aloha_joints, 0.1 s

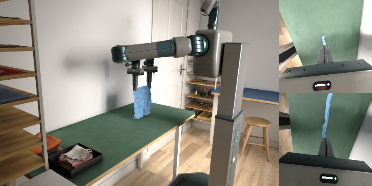R joints 85 17 -96 103 -97 83 -4, 542 5 1026, 0 1 -100, 100 2 0, 2. L joints 80 42 -91 115 80 -86 -17, 539 191 1026, 0 -1 -100, 100 0 0, 3. Torso joints 856. Base. Camera -464 1469 1396, 58 -78 -24, -80 -61 2
[1.402, 0.737, -1.586, 2.001, 1.404, -1.501, -0.296, 0.02, 1.477, 0.291, -1.680, 1.800, -1.692, 1.445, -0.069, 0.02, 0.856, 0.000, 0.000, 0.000]

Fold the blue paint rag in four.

[1.423, 0.734, -1.591, 1.996, 1.424, -1.508, -0.296, 0.04, 1.490, 0.290, -1.672, 1.797, -1.676, 1.458, -0.072, 0.04, 0.856, 0.000, 0.000, 0.000]
